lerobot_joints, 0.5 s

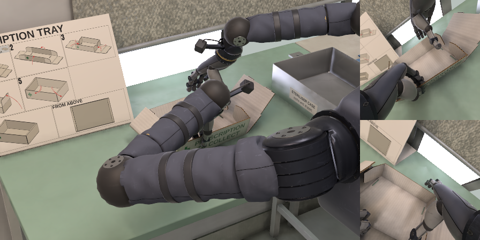R joints 93 14 -100 71 78 -62 63, 641 1 74, -22 13 -97, 98 4 -21, 96, tips 15 -36 106, 21 130 107, 4 130 108, -13 131 105, -31 125 83. L joints 64 40 -74 115 39 -78 72, 531 96 42, 0 -11 -99, -100 5 0, 0, tips 15 -38 124, 24 -52 125, 7 -52 124, -10 -43 56, -22 -42 50. Torso joints 674. Base. Camera -473 782 882, 72 -44 -54, -53 -84 -1
{"right_j1.pos": 92.6, "right_j2.pos": 14.5, "right_j3.pos": -100.3, "right_j4.pos": 71.3, "right_j5.pos": 77.6, "right_j6.pos": -62.3, "right_j7.pos": 63.2, "right_grip.pos": 100, "right_thumb_x.pos": 15.1, "right_thumb_y.pos": -36.1, "right_thumb_z.pos": 106.1, "right_index_x.pos": 21.0, "right_index_y.pos": 129.9, "right_index_z.pos": 107.1, "right_middle_x.pos": 4.2, "right_middle_y.pos": 130.5, "right_middle_z.pos": 108.1, "right_ring_x.pos": -12.6, "right_ring_y.pos": 131.1, "right_ring_z.pos": 104.7, "right_little_x.pos": -30.9, "right_little_y.pos": 124.9, "right_little_z.pos": 83.4, "left_j1.pos": 64.0, "left_j2.pos": 40.0, "left_j3.pos": -74.1, "left_j4.pos": 115.1, "left_j5.pos": 38.8, "left_j6.pos": -78.1, "left_j7.pos": 71.9, "left_grip.pos": 0, "left_thumb_x.pos": 15.2, "left_thumb_y.pos": -38.4, "left_thumb_z.pos": 123.5, "left_index_x.pos": 23.7, "left_index_y.pos": -52.1, "left_index_z.pos": 124.7, "left_middle_x.pos": 6.7, "left_middle_y.pos": -52.0, "left_middle_z.pos": 124.3, "left_ring_x.pos": -10.3, "left_ring_y.pos": -43.0, "left_ring_z.pos": 55.6, "left_little_x.pos": -22.2, "left_little_y.pos": -41.6, "left_little_z.pos": 50.5, "t1.pos": 673.7, "forward.pos": 0.0, "left.pos": 0.0, "turn_left.pos": 0.0}

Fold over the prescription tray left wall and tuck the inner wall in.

{"right_j1.pos": 91.5, "right_j2.pos": 16.9, "right_j3.pos": -101.7, "right_j4.pos": 78.7, "right_j5.pos": 73.1, "right_j6.pos": -61.5, "right_j7.pos": 69.8, "right_grip.pos": 100, "right_thumb_x.pos": 14.8, "right_thumb_y.pos": -35.7, "right_thumb_z.pos": 106.3, "right_index_x.pos": 21.1, "right_index_y.pos": 129.4, "right_index_z.pos": 107.1, "right_middle_x.pos": 4.1, "right_middle_y.pos": 130.0, "right_middle_z.pos": 108.5, "right_ring_x.pos": -12.6, "right_ring_y.pos": 131.2, "right_ring_z.pos": 104.6, "right_little_x.pos": -30.7, "right_little_y.pos": 124.5, "right_little_z.pos": 83.6, "left_j1.pos": 64.1, "left_j2.pos": 39.6, "left_j3.pos": -74.7, "left_j4.pos": 112.8, "left_j5.pos": 39.2, "left_j6.pos": -76.5, "left_j7.pos": 71.0, "left_grip.pos": 0, "left_thumb_x.pos": 15.7, "left_thumb_y.pos": -57.1, "left_thumb_z.pos": 116.2, "left_index_x.pos": 21.4, "left_index_y.pos": -44.3, "left_index_z.pos": 121.2, "left_middle_x.pos": 6.0, "left_middle_y.pos": -46.6, "left_middle_z.pos": 122.0, "left_ring_x.pos": -10.4, "left_ring_y.pos": -43.2, "left_ring_z.pos": 55.4, "left_little_x.pos": -21.9, "left_little_y.pos": -41.5, "left_little_z.pos": 50.4, "t1.pos": 676.8, "forward.pos": 0.0, "left.pos": 0.0, "turn_left.pos": 0.0}
